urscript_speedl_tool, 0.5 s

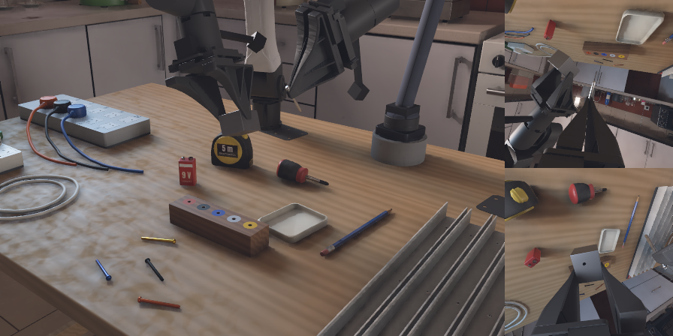R -26 242 768, 22 91 -36, 83 -37 -41, 40. L 62 198 744, -78 45 -43, 51 6 -86, 3. Camera 377, 0 39 92, 100 0 0

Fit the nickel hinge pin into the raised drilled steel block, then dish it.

speedl(in_tool([0.000, 0.000, 0.000, 0.00, 0.00, 0.00]), a=5) # right
rq_move(154) # right
speedl(in_tool([0.004, -0.065, -0.029, 0.35, -0.26, 0.55]), a=5) # left
rq_move(255) # left
